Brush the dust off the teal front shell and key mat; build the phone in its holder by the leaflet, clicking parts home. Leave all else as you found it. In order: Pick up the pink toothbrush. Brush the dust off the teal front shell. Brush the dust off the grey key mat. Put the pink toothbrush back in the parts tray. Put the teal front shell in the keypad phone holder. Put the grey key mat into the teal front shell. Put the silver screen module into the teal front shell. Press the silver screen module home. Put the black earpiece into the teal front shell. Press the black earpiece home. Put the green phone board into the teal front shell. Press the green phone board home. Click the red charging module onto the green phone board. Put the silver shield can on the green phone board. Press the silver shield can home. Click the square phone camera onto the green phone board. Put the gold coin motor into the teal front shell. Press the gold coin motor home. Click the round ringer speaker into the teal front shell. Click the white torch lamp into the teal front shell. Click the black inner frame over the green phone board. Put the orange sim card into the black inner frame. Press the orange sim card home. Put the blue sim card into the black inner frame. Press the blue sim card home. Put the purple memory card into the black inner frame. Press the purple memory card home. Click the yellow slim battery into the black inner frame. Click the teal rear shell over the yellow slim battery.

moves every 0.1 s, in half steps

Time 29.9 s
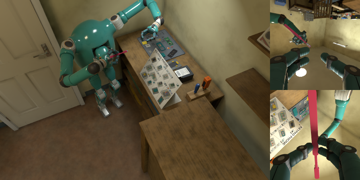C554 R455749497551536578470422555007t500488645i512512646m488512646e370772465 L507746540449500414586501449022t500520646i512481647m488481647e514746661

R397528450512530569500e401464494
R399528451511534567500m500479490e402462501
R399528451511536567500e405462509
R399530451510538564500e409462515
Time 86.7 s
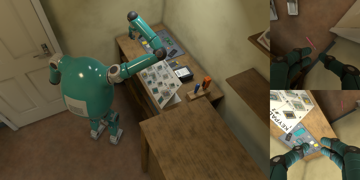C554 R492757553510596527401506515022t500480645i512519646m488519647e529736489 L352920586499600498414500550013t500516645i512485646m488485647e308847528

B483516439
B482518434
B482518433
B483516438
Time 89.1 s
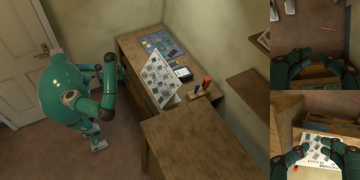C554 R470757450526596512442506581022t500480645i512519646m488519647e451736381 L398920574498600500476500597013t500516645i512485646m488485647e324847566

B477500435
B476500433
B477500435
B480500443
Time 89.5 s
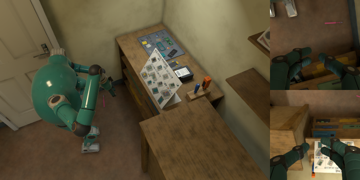C554 R454757425528596506459506591022t500480645i512519646m488519647e421736361 L407920561498600500496500600013t500516645i512485646m488485647e334847567

B484500455
B489500469
B495500485
hold
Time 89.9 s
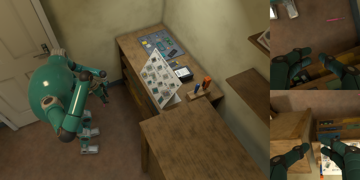C554 R446757416529596504466506594022t500480645i512519646m488519647e404736353 L410920555498600500504500600013t500516645i512485646m488485647e338847567

hold
hold
hold
hold
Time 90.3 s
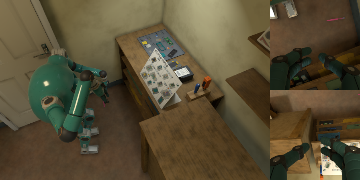C554 R446757416528596504466506594022t500480645i512519646m488519647e405736353 L410920555498600500504500600013t500516645i512485646m488485647e338847567

hold
hold
R500502500 L500502500
R503508500e508510501 L497506500
R504516499500500503500e518522501 L494514499500500503500
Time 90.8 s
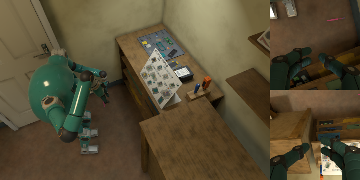C554 R447758416528596504466506594022t500480645i512519646m488519647e405737353 L409921555498600500504500600013t500516645i512485646m488485647e338848567

R504524499e527534502 L493522500e500516507
R503526500e527540502 L497526500e500520510
R503534500e528548501 L496534498500500500500e500528510
R500538500500500500500e531554501 L497538500e502536509
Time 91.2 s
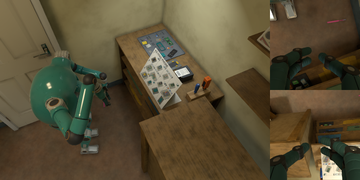C554 R447766417527596504466506594022t500480645i512519646m488519647e411746353 L408928555496600500504500600013t500516645i512485646m488485647e338852569

R497542500e530558502 L501540502500500500500e502542506
R500546500e524556502 L503544500e502544506
R500550500e517552499 L503550500e504544505
R497542500e512546499 L503544500e501542504
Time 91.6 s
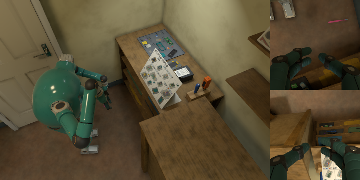C554 R447776417527596504466506594022t500480645i512519646m488519647e416759353 L408939555496600500504500600013t500516645i512485646m488485647e339862570

R497534500e508540501 L503536500e499540506
R497538500e507538500 L501538502e499540506
R500540500e503540498 L501540502e500540503
R500536500e504538499 L502536499e500540503
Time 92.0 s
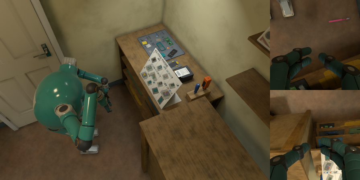C554 R447784416527596504466506594022t500480645i512519646m488519647e418767353 L408947555496600500504500600013t500516645i512485646m488485647e339871571

R500538500e504538499 L502536499e500540503
R499540498e503540498 L503540500e500540503
R499538498e504540499 L503538500499500498500e500538503
R498536501e506538501 L503536500e498538501
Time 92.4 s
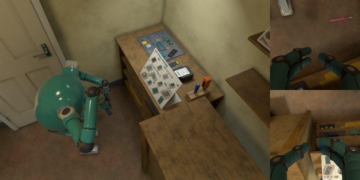C554 R447793416527596504466506594022t500480645i512519646m488519647e419776353 L409956555497600500504500600013t500516645i512485646m488485647e339879571

R498538501e504538499 L500538500e500538500
R500540500e503540498 L500540500e500538500
R500538500e504540499 L500538500e501538502
R500540500e503540498 L502542499e501538502
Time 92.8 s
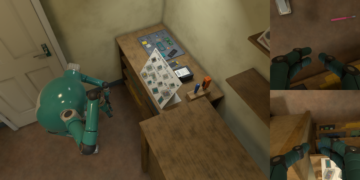C554 R447801416527596504466506594022t500480645i512519646m488519647e420785352 L409964555497600500504500600013t500516645i512485646m488485647e339888572

R500542500e503540498 L503542500502500499500e503538500
R500540500e503540498 L501540502e500538500
R500542500e503542498 L500542500e500538500
R500542500e504542499 L500542500e502538499
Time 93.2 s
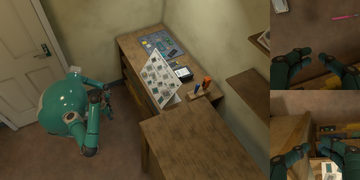C554 R447811416527596504466506594022t500480645i512519646m488519647e420793352 L409974555497600500504500600013t500516645i512485646m488485647e340896572

R500540500e506540498 L500540500e500538500
R500542500e503542498 L500542500e502538499
R500542500e504540499 L500542500e502538499
R502540499e504540499 L500540500e500538500
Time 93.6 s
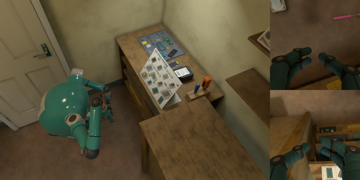C554 R447820416527596504466506594022t500480645i512519646m488519647e421802352 L409983555497600500504500600013t500516645i512485646m488485647e340905572

R502542499e504542499 L502540499e501540502
R500546500e506544498 L502544499e503542500
R501542502e507542500 L501540502e500540500
R501538502e507540500 L501540502e500540500
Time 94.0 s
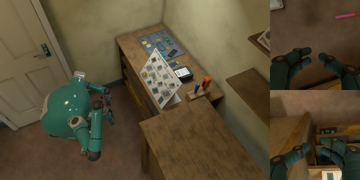C554 R447829416527596504466506594022t500480645i512519646m488519647e423812351 L409992555497600500504500600013t500516645i512485646m488485647e340914572

R500540500e504540499 L500542500e500540500
R500542500e504542499 L500542500e501540502
R500544500e503542498 L500542500e501542502
R500544500e504544499 L500542500e500544500
